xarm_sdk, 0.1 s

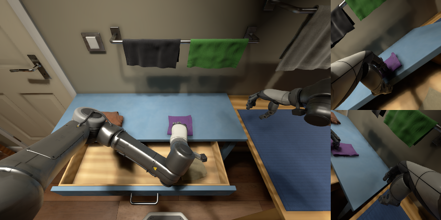R 550 -406 952, 10 5 -99, 88 47 11, 47, tips 13 19 134, 25 82 136, 7 83 135, -11 83 131. L 499 -75 828, 37 -2 -93, -93 4 -37, 41, tips 14 -22 134, 25 -79 135, 6 -80 135, -11 -80 131. Base. Head 0 47. Camera 134 -3 1411, 68 0 -73, 0 -100 0
right.set_servo_cartesian([550.3, -405.7, 952.3, 173.7, -0.1, 118.0])
right.set_gripper_position(385)
right.move_thumb(13.4, 19.1, 134.0)
right.move_index(24.7, 82.0, 135.6)
right.move_middle(6.5, 82.5, 135.4)
right.move_ring(-11.3, 82.6, 131.1)
left.set_servo_cartesian([499.3, -74.6, 827.9, -158.5, 0.1, -92.7])
left.set_gripper_position(334)
left.move_thumb(13.9, -22.4, 134.0)
left.move_index(24.6, -79.1, 135.3)
left.move_middle(6.4, -79.7, 135.1)
left.move_ring(-11.4, -79.5, 131.1)
base.move(0.0, 0.0, 0.0)
head.move(0.0, 47.0)

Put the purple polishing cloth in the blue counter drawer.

right.set_servo_cartesian([550.2, -405.5, 952.4, 173.7, -0.1, 118.0])
right.set_gripper_position(384)
right.move_thumb(13.5, 18.9, 134.0)
right.move_index(24.6, 82.2, 135.6)
right.move_middle(6.3, 82.0, 135.2)
right.move_ring(-11.3, 82.1, 131.4)
left.set_servo_cartesian([496.8, -74.4, 827.2, -156.6, 0.2, -92.7])
left.set_gripper_position(328)
left.move_thumb(13.9, -21.4, 134.0)
left.move_index(24.6, -78.7, 135.3)
left.move_middle(6.4, -78.6, 135.1)
left.move_ring(-11.4, -78.5, 131.2)
base.move(0.0, 0.1, 0.0)
head.move(-0.2, 47.1)
